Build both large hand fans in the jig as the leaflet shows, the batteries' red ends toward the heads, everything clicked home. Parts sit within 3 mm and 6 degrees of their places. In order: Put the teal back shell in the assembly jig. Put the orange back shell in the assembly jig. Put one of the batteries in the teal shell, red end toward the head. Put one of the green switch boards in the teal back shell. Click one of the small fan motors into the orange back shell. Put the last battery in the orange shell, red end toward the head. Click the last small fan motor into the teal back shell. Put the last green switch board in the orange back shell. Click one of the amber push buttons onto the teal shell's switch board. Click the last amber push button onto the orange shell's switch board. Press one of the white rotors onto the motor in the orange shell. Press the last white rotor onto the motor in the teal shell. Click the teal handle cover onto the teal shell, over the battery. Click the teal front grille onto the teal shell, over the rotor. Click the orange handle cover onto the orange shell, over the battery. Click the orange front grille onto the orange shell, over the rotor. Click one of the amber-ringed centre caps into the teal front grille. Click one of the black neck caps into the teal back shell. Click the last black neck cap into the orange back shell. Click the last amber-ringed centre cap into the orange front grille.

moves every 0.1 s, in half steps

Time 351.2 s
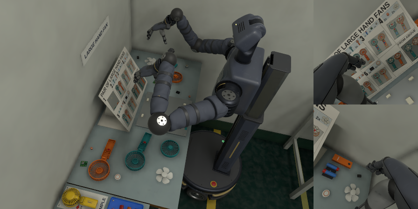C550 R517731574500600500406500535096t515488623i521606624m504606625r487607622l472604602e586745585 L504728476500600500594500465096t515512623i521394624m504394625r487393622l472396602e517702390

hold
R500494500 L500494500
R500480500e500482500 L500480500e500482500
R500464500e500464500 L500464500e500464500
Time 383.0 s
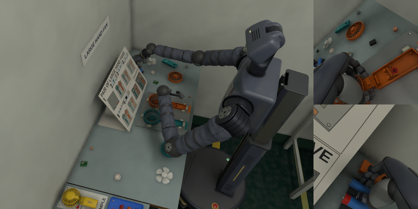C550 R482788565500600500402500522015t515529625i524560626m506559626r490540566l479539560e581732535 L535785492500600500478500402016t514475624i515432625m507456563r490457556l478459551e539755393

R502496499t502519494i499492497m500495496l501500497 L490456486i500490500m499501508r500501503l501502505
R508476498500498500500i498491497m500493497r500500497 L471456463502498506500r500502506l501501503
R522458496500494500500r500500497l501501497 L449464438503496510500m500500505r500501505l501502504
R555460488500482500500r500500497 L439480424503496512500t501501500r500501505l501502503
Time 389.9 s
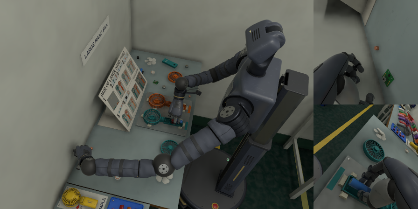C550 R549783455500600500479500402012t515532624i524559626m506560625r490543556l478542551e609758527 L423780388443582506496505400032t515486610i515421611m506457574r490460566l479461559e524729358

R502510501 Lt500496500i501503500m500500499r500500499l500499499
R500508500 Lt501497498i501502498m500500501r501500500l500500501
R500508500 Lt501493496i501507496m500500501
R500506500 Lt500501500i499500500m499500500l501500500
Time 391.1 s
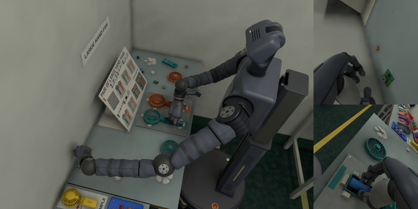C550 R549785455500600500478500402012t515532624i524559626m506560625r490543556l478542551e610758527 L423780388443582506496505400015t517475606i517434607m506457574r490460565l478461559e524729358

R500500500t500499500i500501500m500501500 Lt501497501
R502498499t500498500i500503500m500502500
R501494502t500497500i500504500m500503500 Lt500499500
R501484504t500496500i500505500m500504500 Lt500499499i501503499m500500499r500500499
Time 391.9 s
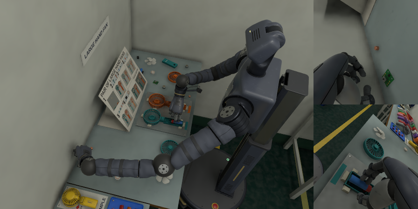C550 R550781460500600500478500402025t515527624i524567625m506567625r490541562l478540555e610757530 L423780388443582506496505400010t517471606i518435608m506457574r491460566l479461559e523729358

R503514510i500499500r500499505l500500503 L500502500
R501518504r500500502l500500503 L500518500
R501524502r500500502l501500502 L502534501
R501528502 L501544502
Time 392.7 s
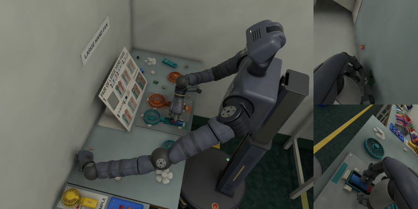C550 R550783459499600498478497402022t515527624i524564624m506564624r490540566l479539559e612757531 L423793388443582506496505400010t517471606i518435608m506457575r490460566l478461559e521730365

R502510508m501506502
R502510506i500504501 L498502501
R501510504m500504502
Ri500503501
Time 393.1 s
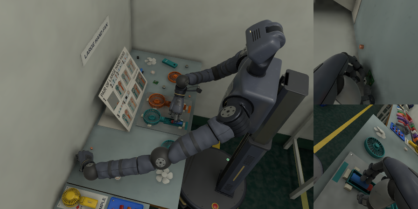C550 R550783460500600499478499402025t515527624i523567625m507568625r490540566l479539560e612757531 L423793388443582506496505400010t517471606i518435608m506457575r490460566l478461559e521729366

hold
hold
R501508502t500495500i500508500m500507501 Lt500495500i500505500
R501506502m500508501
R500502500m500508501 Li501505500
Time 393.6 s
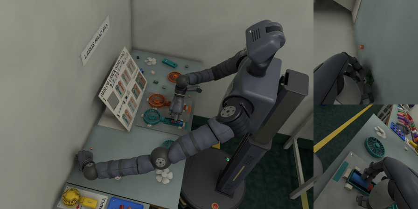C550 R550783460500600499478499402035t514523624i523574626m506571625r490540566l479539560e612757531 L423793388443582506496505400004t517467606i518439608m506457575r490460566l478461559e521729366

R500496500i500499499m500507501 Li501505500
R498480507i500497500m500501500 Lt500499500i501505500
R495466518m500496499 Lt500502500i500501500
R487468548500504500500 Lt500500498i500501498m500500499r500500499
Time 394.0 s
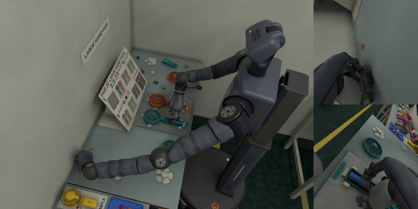C550 R549778463500600500478500402036t514522624i523572626m506574626r490540566l479539560e611755533 L423793388443582506496505400003t517467607i519442608m506457575r490460566l478461559e521729366

R478478577500506500500e512482534 L501498502t501498498i500502498m500500497r500500497l501500497
R476490592500508500500 L505480505
R476496592500508500500m500499500 L515462510m500500497r500500497
R477500586500508500500 L538464523501502502500i500502500m500500497r500500497l500499498
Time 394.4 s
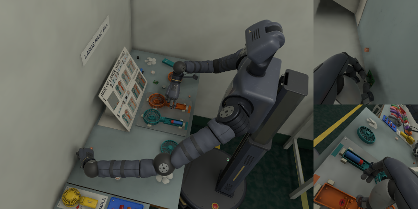C550 R544776483500600500472500404035t514522624i523572626m506572625r490540566l479539560e614751541 L425787390443582506496504400001t518466605i518442607m506457571r490460562l479461556e524732361

R479502579500506500500 L558476535501504502500t499499500m500500497r500499498e555528432
R479502579502506499500 L570484547500504500500
R475502588502508499500 L580488554502506499500r500499499
R475502595500508500500 L585492559502506499500t500498499i501504498m500499499r500499499l500499499
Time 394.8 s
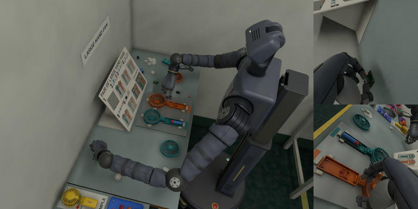C550 R539776502500600500467500406034t514522624i523572626m506571625r490540566l479539560e617746547 L442785400443582508493504400001t517466606i518442608m506457569r490459561l478460555e536737346

R475502595500508500500 L585494559500506500500t501497499m500499498
R474502593500508500500 L585496559t500497499r500499499
R474502593500508500500 L585496559502504499500r500499499l501500499
R477502581502506499500 L585496559502506499500t500498499i500503499
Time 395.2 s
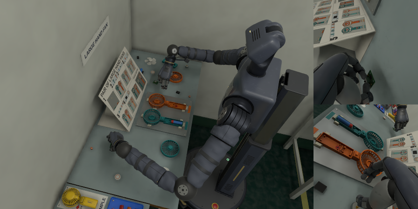C550 R534777523500600499461499408034t514522624i523572626m506571625r490540566l479539560e617742551 L461784413443582510490505401001t517466606i519443608m506456567r490458560l478459554e545738338

R483502563502504499500 L585496559502506499500m500500501l501500500
R490500538 L585496557500506500500r500500501
R496500516501502502500 L587496556500506500500l500500501
L587496556
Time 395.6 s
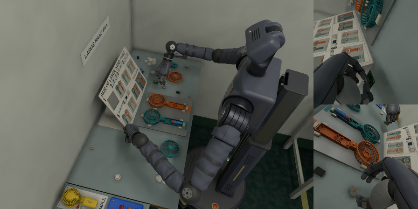C550 R532777530500600500460500408034t514522624i523572626m506571625r490540566l479539560e616740552 L478783424443581512486505401001t518466606i518443608m506456567r490458560l479459554e551740335

L585498557500504500500
L585498557499506498500
L585496557501506498500
L585496557502506499500
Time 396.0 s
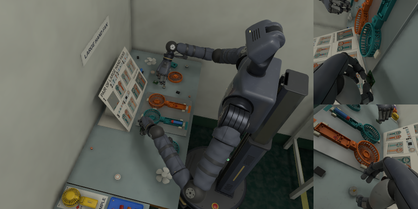C550 R532777530500600500459500409034t514522624i523572626m506571625r490540566l479539560e616740552 L500782438444582514482505402001t518466606i518443608m506456568r490458560l478459555e557746338

L585496557500504500500
L585496559500504500500e537548541
L587496556500506500500e540548547
L584498555e540542547
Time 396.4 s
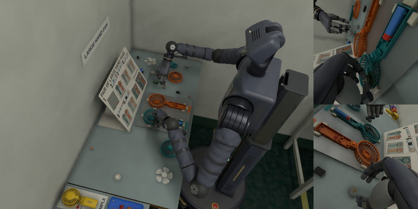C550 R532777530500600500460500409034t514522624i523572626m506571625r490540566l479539560e616740552 L519781451445582516478505402001t518466606i518443608m506456568r490458560l478459555e565756346

L580502554500504500500
L567510545500504500500
L546518529
L525516516500502500500
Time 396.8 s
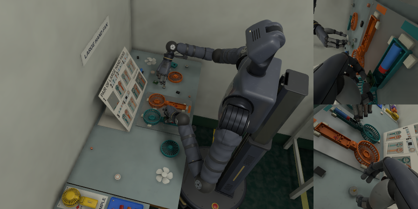C550 R532777530500600500459500409034t514522624i523572626m506571625r490540566l479539560e616740552 L532784459445582517477505403001t518466606i518443608m506456568r490458560l478459555e573763354

hold
hold
hold
hold
R500518500 L502506501
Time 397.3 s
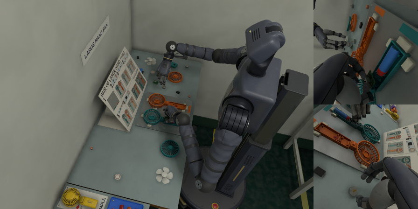C550 R532777530500600500459500409034t514522624i523572626m506571625r490540566l479539560e616740552 L532784459445582518476505403001t518466606i518443608m506456568r490458560l478459555e573763355

R499536498 L504510501
R499544498 L504512501500502500500
R500544500 L500512500
R500536500 L500510500
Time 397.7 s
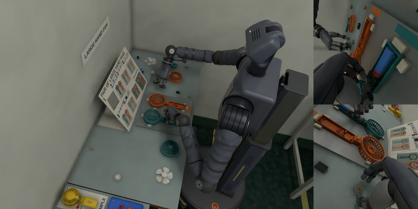C550 R532786530500600500460500409034t514522624i523572626m506571625r490540566l479539560e616742550 L533787460445581518475505403001t518466606i518443608m506456568r490458560l478459555e574763354

R500526500 L500508500
R500512500 L500506500
L500504500
R500500500
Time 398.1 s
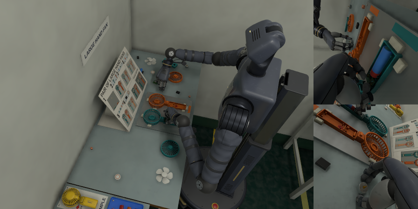C550 R532789530500600500460500409034t514522624i523572626m506571625r490540566l479539560e616743550 L533788460445582518475505403001t518466606i518443608m506456568r490458560l478459555e574763354

hold
hold
Rt501504501i500494500m500495500 L500500500t500499500i500502499
L500498500t501500500i500501500
Rt500504500i500494500m500495500 Lt500502500i500498500
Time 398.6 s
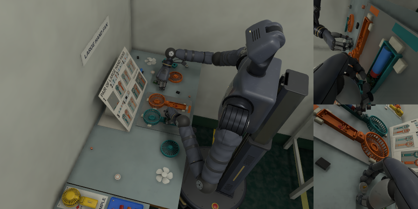C550 R532789530500600500459500409028t515525625i523567626m506568625r490540566l479539560e616743550 L533788460445582518475505403002t518466606i518443608m506456568r490458560l478459555e574763354

Rt500505500i500494500m500495500 Lt500503501i500497500
Rt500505500i500494500m500495500 L500496500t500504500i500496500
Rt500505500i500493500m500495500 L499492498t500504500i499494500m500500502r500501501l500501501
Rt500500499i500499499m500495500 L498478494t500502499m500501504r500500502l500500502
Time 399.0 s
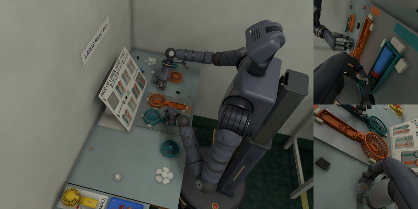C550 R532789530500600500459500409019t515528625i524562627m506562626r490540566l479539560e616743550 L533786459445582518475505403010t518471606i518437608m506456569r490459561l478460555e574763354

Rt501506498i500495498m500498499 L493464483m500501505r500500502l500500502
Rt501516495i499492497m500495497r500500498l501501498 L479460456t500499500i500500499r500500502l500500502
R500496500t502522494i498490497m499493496r500500497 L465466429m500500502r500500502e476456432
R499476496t502520494r500500497l501500497 L461474413r500500502l500500502
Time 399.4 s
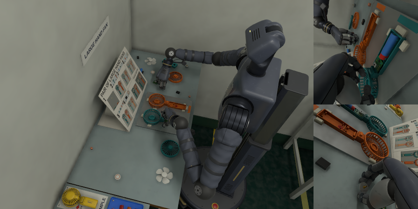C550 R532789530500600500459500409017t515530624i524561626m506561625r490540564l479540558e616743550 L527778448445582518475505403009t518471606i518436608m506457573r490459564l478460557e570757345

R496456487r500500497l500500497 L460482410m500500501
R486454458i498489496r500500497 L460486410r500501501l501500501
R477462427499500498500r500500497l500500498 L459488414r500501501l501501501
R469476407r500500497l501501498 L466492431
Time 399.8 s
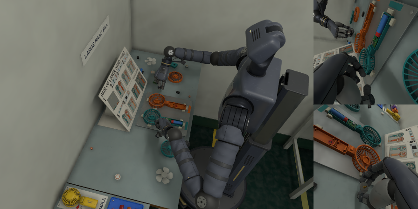C550 R528779518500600500459500409017t515530624i524561626m506561625r490540560l479540555e613743549 L518775429445581518475505403009t518470606i518436608m506457574r490459565l479461559e565738325

R466492402 L476494451r500501501e495440460
R469502405t503519494m500492496r500501497l500501498 L488496474
R471508415
R480516439t503520493i498489496l500501498 L500500500
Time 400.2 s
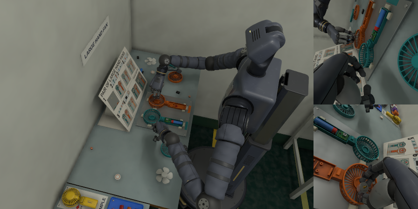C550 R521780499501600500460500408016t515530624i524561626m506561625r490541557l479541552e603746541 L516775424445582518475505403009t518470606i518436608m506457574r490460566l479461560e564729320

R488520464t502521493i498488496r500501499
R495514483m500491496l500501499
Rr499501499
hold
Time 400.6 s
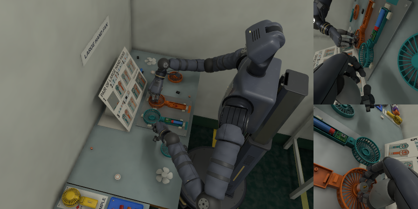C550 R520783495500600500459500409016t515530624i524561626m506561625r490542556l478542551e601747538 L516775424445582518475505403009t518470606i518436608m506457574r490460566l479461560e564729320

hold
R500500500t503521493r500502499
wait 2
R502504501
R503508503
R501510504
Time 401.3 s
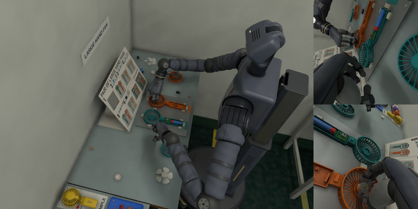C550 R520784496500600500460500409016t515530624i524561626m506561625r490543555l478542551e602748538 L516775424445582518475505403009t518470606i518436608m506457574r490460566l479461560e564729320

R500510500
R500510500
R500508500
R500506500
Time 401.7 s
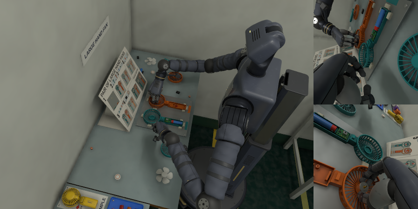C550 R520786496500600500459500409016t515530624i524561626m506561625r490543555l478542551e602748538 L516775424445582518475505403009t518470606i518436608m506457574r490460566l479461560e564729320

R500508500
hold
hold
hold
R500504500t501511497i499494498m500496499
